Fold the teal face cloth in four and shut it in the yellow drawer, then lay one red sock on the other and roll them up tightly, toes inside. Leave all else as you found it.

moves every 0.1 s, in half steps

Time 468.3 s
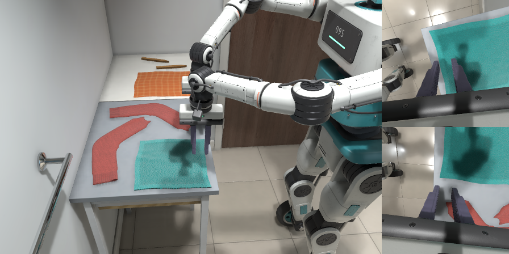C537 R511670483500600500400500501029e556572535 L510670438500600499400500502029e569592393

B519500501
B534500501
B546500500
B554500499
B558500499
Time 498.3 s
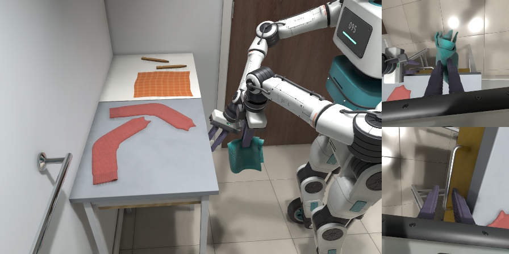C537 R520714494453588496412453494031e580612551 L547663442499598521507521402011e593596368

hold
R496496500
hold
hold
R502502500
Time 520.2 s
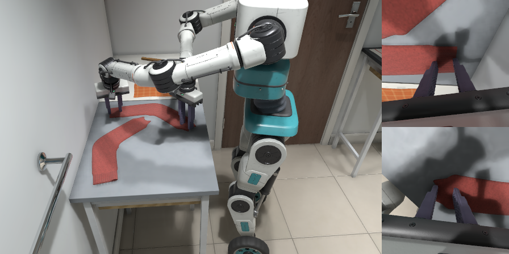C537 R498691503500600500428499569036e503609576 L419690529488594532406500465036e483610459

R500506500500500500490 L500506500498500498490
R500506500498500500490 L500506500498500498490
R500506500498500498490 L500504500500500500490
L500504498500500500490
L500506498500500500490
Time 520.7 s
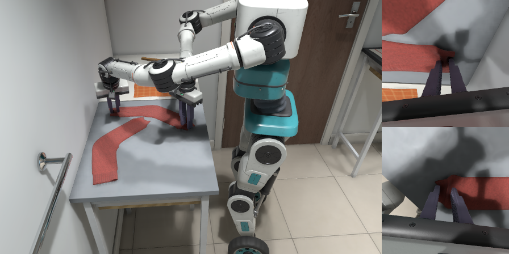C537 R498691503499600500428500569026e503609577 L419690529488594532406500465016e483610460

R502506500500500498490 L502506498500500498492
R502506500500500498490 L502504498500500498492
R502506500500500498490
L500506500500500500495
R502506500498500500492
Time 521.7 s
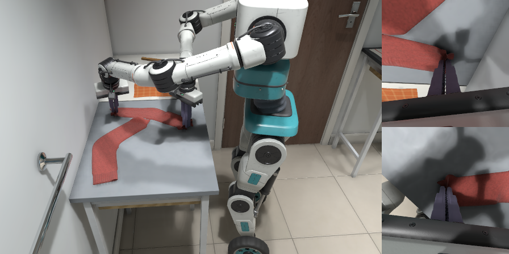C537 R498691503499600500428499569002e503609576 L419690529488594532406500465003e483610460

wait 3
R502506500500500498490
hold
hold
R498496504500500500500 L506496498500500498500
R496482508502500502500 L512484498500500496500
R490460514504500504500 L518462501500502492500
R483442517508500506500 L526444501502502490500e489470480
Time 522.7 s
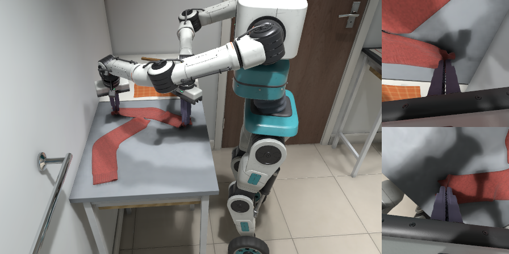C537 R497686505498600502428497569002e502606578 L421686529491594533406503466003e482608457

R477432523510500508500 L532434501502502488500
R473424527510500510500 L536428501502502486500
R467418533512500512500 L540420505503502482500
R463416535514498512500 L542416505503502482500
R465420529512492510500 L532420493502496486500
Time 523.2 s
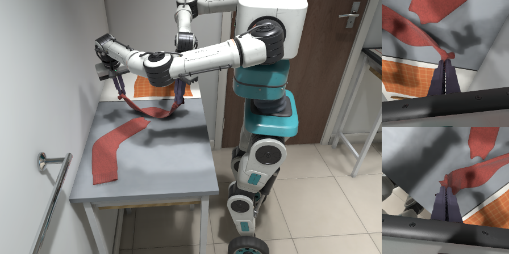C537 R489665513487599511428483568002e499592580 L431665530504594535407516468003e480600451

R465426521510486510500 L517424479500488490500
R468434511506478510500 L499434460498478492500e499464464
R470446503504470508500 L484444445496472496500e503466456
R468460495504466508500 L478460435498466500500e506478448
R466472493504466508500 L476474433498464502500e512482442
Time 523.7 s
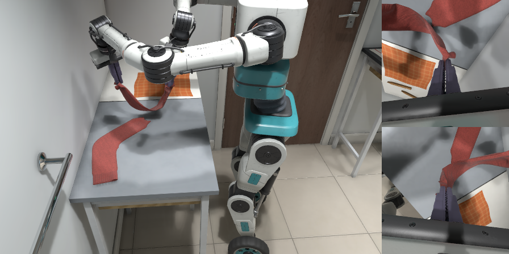C537 R480648515476596512417473549002e499580582 L431648518500594534417519448003e481592439

R464484491502466506500 L476486433498464500500e514488448
R462492491502464506500 L478492433498464500500
R462496491502464506500 L478496433498464500500
R462496491502464506500 L478496431498464502500
R462496491502464506500 L480496431498464502500
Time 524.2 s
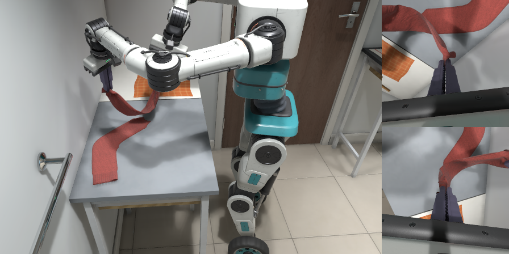C537 R469645513468595505407467518002e499578584 L424645499488594531440518422003e485590425

R464496491502464506500 L480496431498464502500
R462496491504464506500 L480496433500464500500
R460498489504466506500 L482498435502466500500
R456500485504466506500 L486500438502466500500
R451502482504464506500 L490502440504464500500e525498463
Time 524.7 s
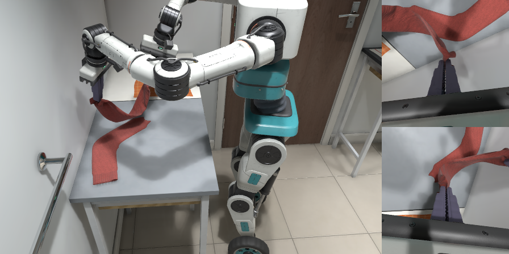C537 R458645510463593496409462485002e500578586 L419644481478594525469518407003e491590415

R449502480506464506500 L494504442508464500500e529498459
R447504478506466506500 L496506442510466500500e531502459
R445504476506466506500 L496506442510466500500e529500463
R445504478506464506500 L496502444508466500500e531498465
R447504480506464506500 L496502444508466500500
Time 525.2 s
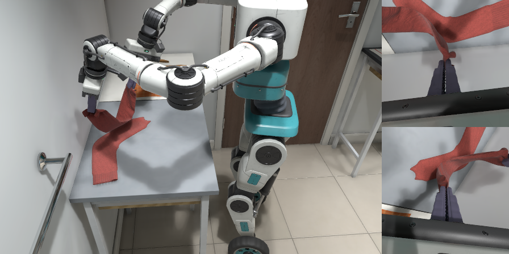C537 R443645504461591488421460454002e499580581 L418645465469592524502526403003e499589404

R449504478506464508500 L496504444510466500500
R449504478506466508500 L496506446510466500500
R453504480506470506500 L498504450508470500500
R464502487504478504500 L499502462506476500500
R478502491502486504500 L499502476504484500500
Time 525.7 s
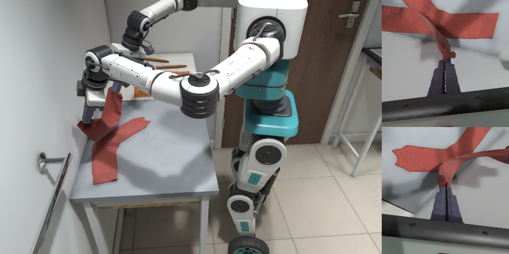C537 R430647499461590482440460431002e499583574 L417646451462590521529534410003e507590397

R490500496500492502500 L498502490
hold
L500500500
hold
hold
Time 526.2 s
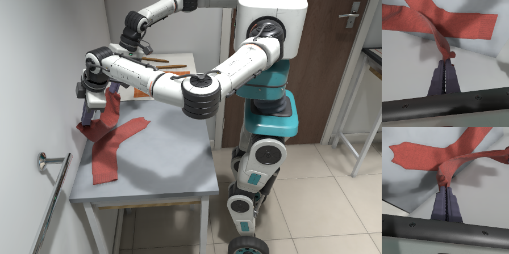C537 R429647498461590480442459429002e499583573 L417647450461590521532534411003e507590397

hold
R500510500 L502510498500500498500
R502522498502500498500 L504522498
R508540496502500496500 L506542498500500496500
R512556496500500494500 L508556494500500492500
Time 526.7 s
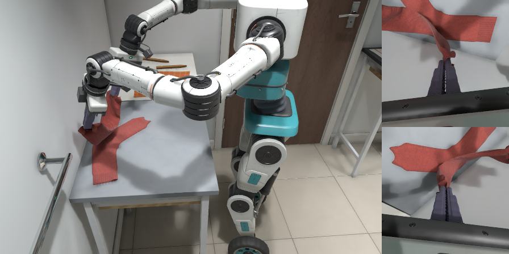C537 R430651498462591481441461429002e499585572 L418652449463590521532533411003e507591397

R518564499500500494500 L514562488500500490500
R524564503502498492500 L519564485498502488500
R532562507502498488500 L523562477498502486500
R536562511504500486500 L527560471496500486500
R536558515506500486500 L525558467494500486500
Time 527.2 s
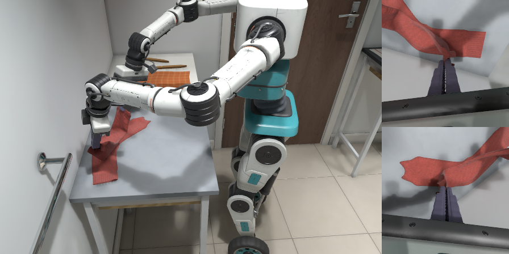C537 R437669499471594483439468428002e499594572 L423669444474595520535528411003e508596397

R533556517506500486500 L521556465494500486500e494504506
R529554519506500486500 L517554467492500486500e492508510
R525552521508500486500 L513550466490500488500e490512512
R521548519508500486500 L511548468490500488500
R517542517508498486500 L507542474490500488500
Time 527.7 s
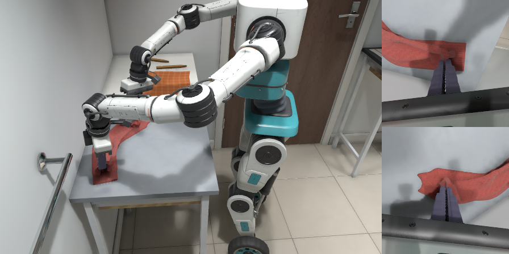C537 R445684504483598489435481426002e501601569 L428684435487598513537517409003e505599400

R510534512506498488500 L505534482492500490500
R506526506504500492500 L502526490494500494500
R504516502504500496500 L502518496496500496500
R502510500 L502510498496500498500
L502506498
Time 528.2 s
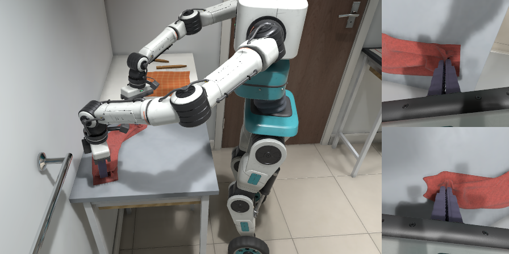C537 R447690506490599493435488425002e502604564 L428690432492599508538511408003e502601404

R500504500500500498500
hold
hold
hold
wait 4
R504504500500498500500 L512506498500496498500
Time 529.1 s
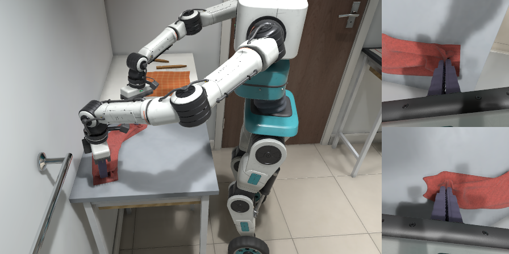C537 R446690506491599493435489425002e502604564 L428690432492599508538510408003e502601404

R510504500502494500500 L528506497500492498500
R516504499502488498500 L550504494500488498500
R524504497502484496500 L568504490498484496500
R528504497502480496500 L578504490498480496500
R530504499504480496500 L584506491498480496500
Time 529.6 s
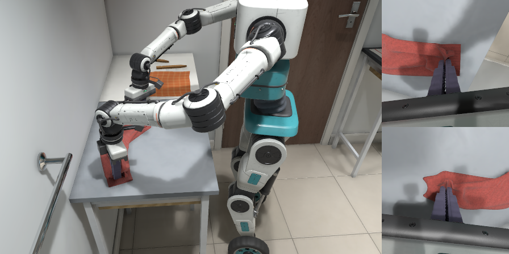C537 R451690505492600494444490418002e502603566 L442690431492600506550509414003e511599395

R530504499504480496500 L586504493500480496500
R530504499504478496500 L586504495500480494500
R530504499504478496500 L584506499500478494500
R530504499502480496500 L586506503498478494500
R530504499502480498500 L588504503498478496500
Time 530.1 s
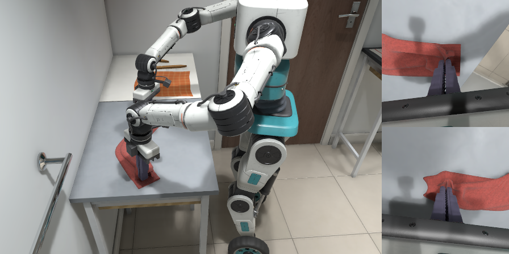C537 R459690505496600496460494408002e501603568 L464690430494600503565506425003e525594387

R530504499504478498500 L586504503498478496500
R530504497504478496500 L586504507500480494500
R530504497504478496500 L586506509500480494500
R530504497504478498500 L586506511498478494500
R530504497502478498500 L586504515498478494500
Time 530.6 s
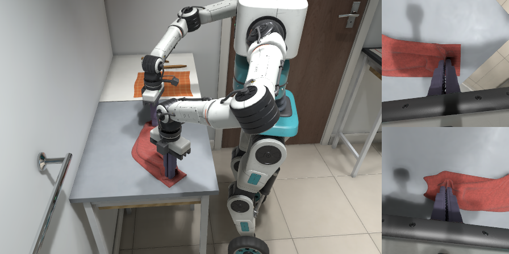C537 R467690504498600498480498402002e501602570 L487690431496600501579503439003e536589382

R530504499502480496500 L584504517500478494500
R528504499504480496500 L580504517500480494500
R524502499504484498500 L566504512500484496500
R518500499502488498500 L546502507500488496500
R510494500 L526494505
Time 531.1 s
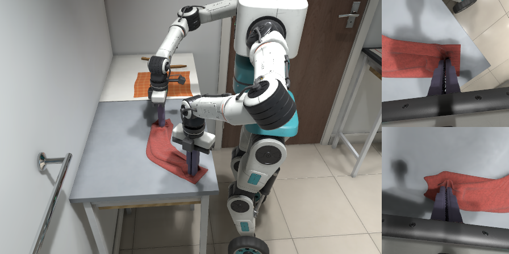C537 R473690503500600500495500400002e501602570 L505690435499600500588501452003e542585381

R504488500 L512488502
R500484500 L504484502500498500500
R500486500 L500486502
R500492500 L498492500
hold
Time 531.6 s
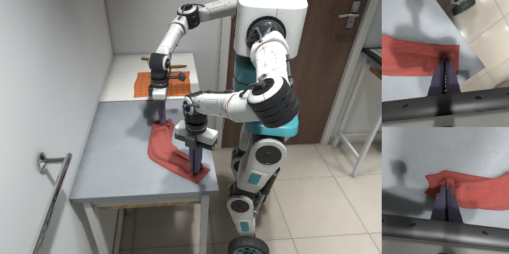C537 R474686503500600500496500400002e500600571 L506686435500600500588500453003e544584380

L500500500
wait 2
L500500500
R500500500500498500540 L500500500500500500540
R500500500500498500540 L500500500500500500540
R500500500500500500540 L500500500500500500540
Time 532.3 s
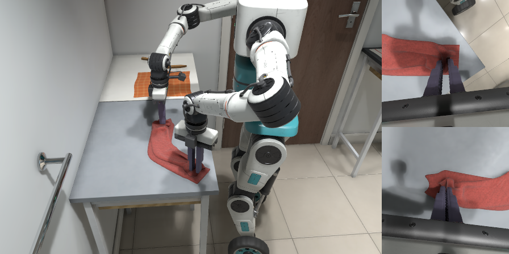C537 R474686503500600500497500400003e500600571 L506686435500600500588500453024e544583380

R500500500500500500540 L500500500500500500535
R500500500500500500532
hold
hold
hold
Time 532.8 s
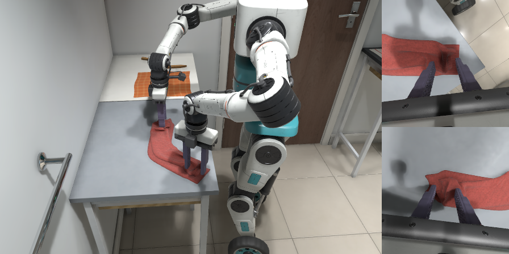C537 R474686503500600500496500400044e500600571 L506686435500600500588500453048e544583380

R500498500 L500498500
R500496500 L500496500
R498486502498500502500 L498486500
R496472502498500506500 L496474502500502500500
R492462508496498510500 L492466508500510500500
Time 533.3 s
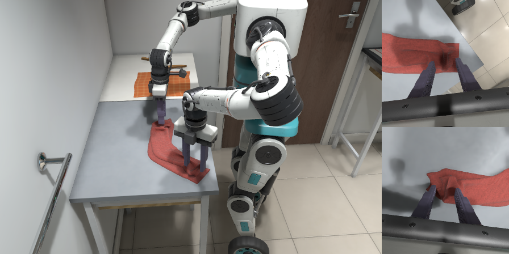C537 R473682504497600499497499400044e500598573 L506682435500600500588500452048e545582380

R487458516494498514500 L481466517500518500500
R483462525493498518500 L469474525500524500500
R479470531493498520500 L461486531500532498500
R477476533491498520500 L457494533500536500500
R477478535491498520500 L455494535500536500500
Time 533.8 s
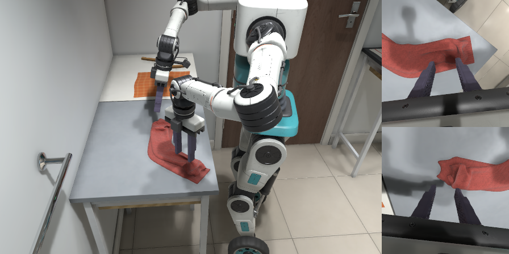C537 R468673512479597491500491400044e500591587 L496677443500600500571500429048e537588382

R477478537491498522500 L457494535500536500500e443522518
R477478535491498522500 L457494535500536500500
R477476535493498520500 L455494533500536502500
R477474535493498520500 L457496535500536500500
R477476535491496520500 L457494535500536500500
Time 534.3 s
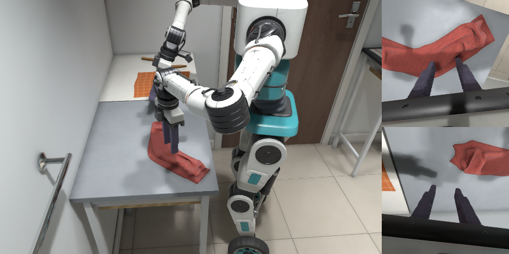C537 R461666521460590483505484401044e503587602 L484675453501600500542500409048e522593388

R477476535491496520500 L457494535500536500500
R477474535491498522500 L457494533500536502500
R477474535491498522500 L457494533500536502500
R479476535493498520500 L457494533500534500500
R481478533493498518500 L459494533500532500500
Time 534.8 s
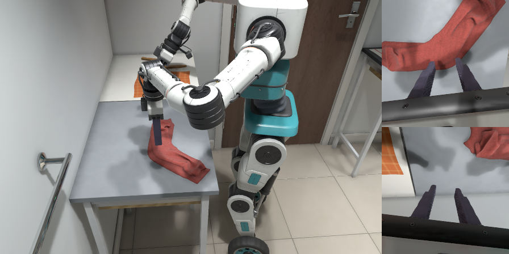C537 R455659531444579475511478403044e511587617 L472674462501600500509500400048e510597396

R485480528493498516500 L467496527500528502500
R489486520496498512500 L477498519500520502500
R494492510498500506500 L486498510500510500500
hold
hold
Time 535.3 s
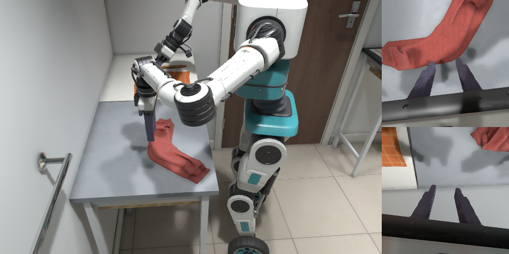C537 R453656535439574472513476404044e515588623 L467673465500600500497500400048e504598401

hold
hold
hold
L502502500
hold
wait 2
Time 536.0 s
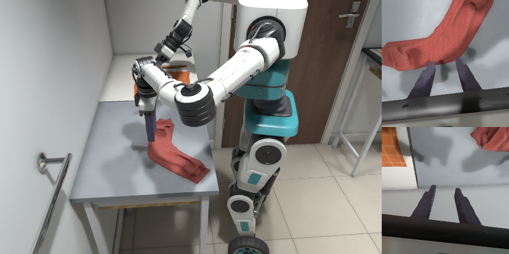C537 R453656535439574473513476404044e515588623 L468673465500600500497500400048e505598400

R498500500e506522506
Re514556510
Re518574507
R500500500500500502500e522578505
Re524578499
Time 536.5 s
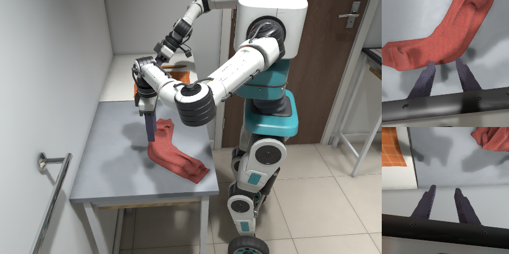C537 R453656535439574472514476404044e518602624 L468673465500600500497500400048e505598400

Re524580491
Re526578487
Re527578481
Re529576473
Re529574467
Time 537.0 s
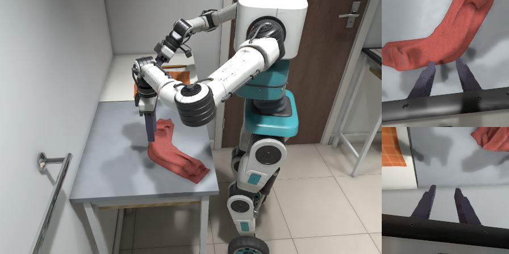C537 R453656535439574472514476404044e526623620 L468673465500600500497500400048e505598400

Re531572461
Re532572453
Re534568447
Re534564439
Re534558433
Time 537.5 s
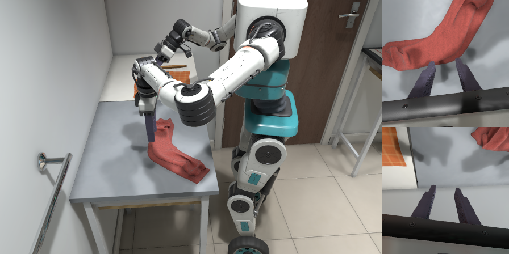C537 R453656535439574472514475404044e534642606 L468673465500600500497500400048e505598400

Re534554427
Re535548421
Re526532437
hold
hold
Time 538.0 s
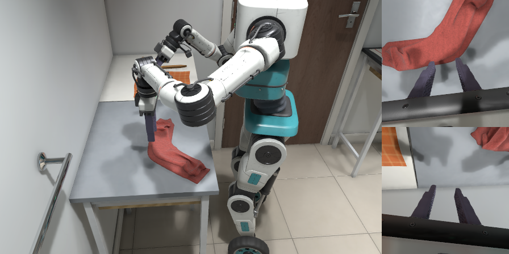C537 R453656535439574472514475404044e542652590 L468673465500600500497500400048e505598400

hold
hold
R498500498498500502500
R492504496496498504500
R488506492494496508500
R484508487494494512500
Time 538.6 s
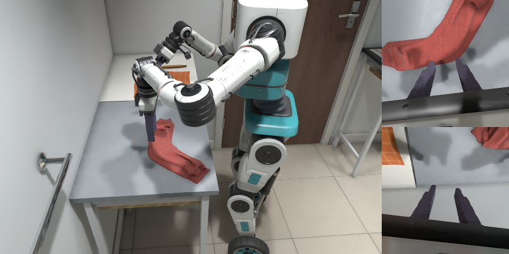C537 R451657534436571470516473405044e543653591 L468673465500600500497500400048e505598400

R483508483491494516500
R481510481489494518500
R479508481487494522500
R481506483485492524500
R484506487485492528500
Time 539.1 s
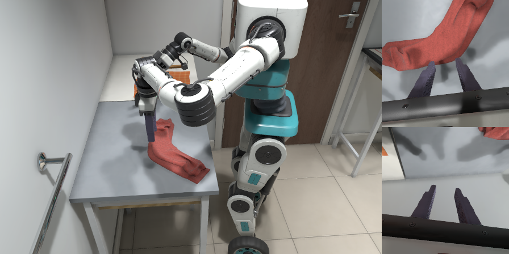C537 R446659529427555459527468409044e551655594 L468673465500600500497500400048e505598400

R488504492485494530500
R494500494487496530500
R500496498487498532500
R506496504487500532500e552508508
R510494510487500530500
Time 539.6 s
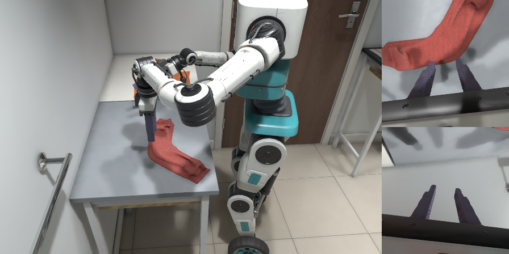C537 R445660528417527451540466415044e564658598 L468673465500600500497500400048e505598400

R514490514487500530500
R517492517489502528500
R521490517491504526500
R521490517493504522500
R519492517493502518500
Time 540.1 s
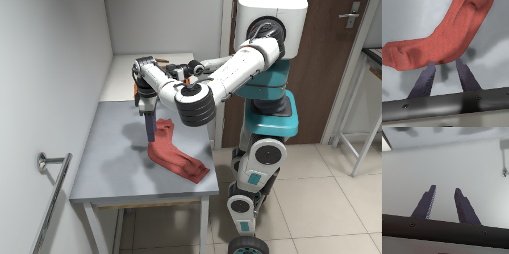C537 R450657532413501451546469417044e575658601 L468673465500600500497500400048e505598400

R516494515496502514500
R512496510496502510500
R508498506
R502500502500500502500
hold
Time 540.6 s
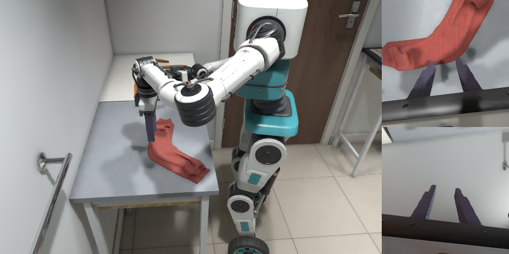C537 R453656535413493452548471417044e578657602 L468673465500600500497500400048e505598400

hold
hold
L502504510
L503508522500502500500
L507514538e479508521
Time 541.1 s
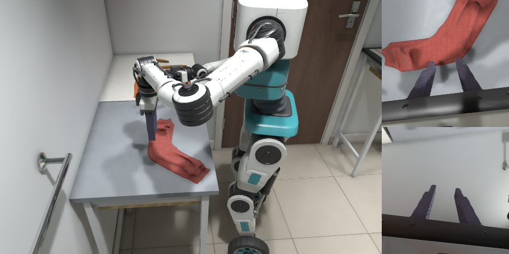C537 R453657535413493452548471417044e578657602 L468675469500600500496500400048e503599402

L510520552e471512533
L512524564500502500500e467520543
L514526570e464520549
L512526572502502500500e468524551
L512526570e472526553
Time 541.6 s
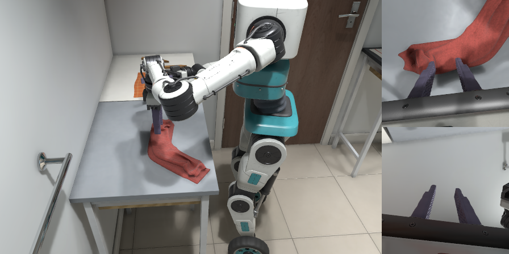C537 R453656535413493452548471417044e578657602 L472681487501600500494500400048e494604414

L514526568500502502500e474526555
L512526566e476524557
L510524558500502500500e482522549
L509524544e489516538
L505522524
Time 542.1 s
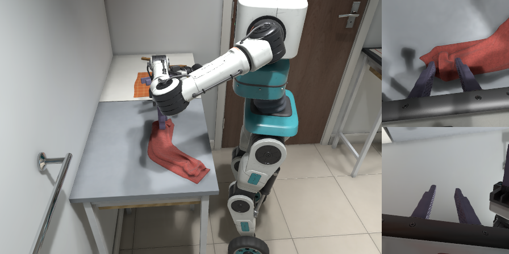C537 R453656535413493452548471417044e578657602 L475688502500600499493499400048e488610429

L502518510
L500512504
L500508502
hold
L500506500502500500497
L500506500502502500490
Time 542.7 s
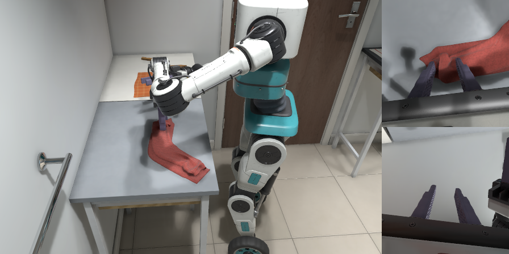C537 R453656535413493452548471417044e578657602 L475690503500600499493499400048e488611430

L500506500502502500497
L500506500502500500490
L502506500502500498509
hold
hold
